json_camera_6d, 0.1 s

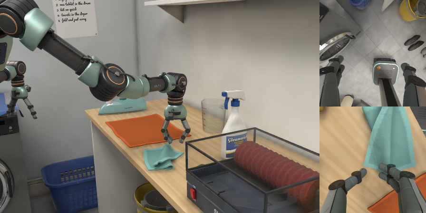R 64 131 1366, 2 96 26, -98 -4 22, 26, tips 0 -22 146, 12 21 147, -12 21 147. L -681 42 1684, 3 96 26, 94 6 -33, 126, tips 0 75 145, 12 -74 147, -12 -74 147. Camera 1352, -3 -96 -26
{"right": {"position": [0.064, 0.131, 1.366], "rotation": [-0.220, 0.263, -0.940, -0.975, -0.036, 0.218], "gripper": 0.026, "thumb": [0.000, -0.022, 0.146], "index": [0.012, 0.021, 0.147], "middle": [-0.012, 0.021, 0.147]}, "left": {"position": [-0.681, 0.042, 1.684], "rotation": [0.337, -0.256, 0.906, 0.941, 0.063, -0.332], "gripper": 0.126, "thumb": [0.000, 0.075, 0.145], "index": [0.012, -0.074, 0.147], "middle": [-0.012, -0.074, 0.147]}}

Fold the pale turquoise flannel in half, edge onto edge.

{"right": {"position": [0.064, 0.134, 1.365], "rotation": [-0.245, 0.261, -0.934, -0.969, -0.044, 0.242], "gripper": 0.026, "thumb": [0.000, -0.022, 0.146], "index": [0.012, 0.021, 0.147], "middle": [-0.012, 0.021, 0.147]}, "left": {"position": [-0.681, 0.042, 1.684], "rotation": [0.337, -0.257, 0.906, 0.941, 0.062, -0.333], "gripper": 0.126, "thumb": [0.000, 0.075, 0.145], "index": [0.012, -0.074, 0.147], "middle": [-0.012, -0.074, 0.147]}}
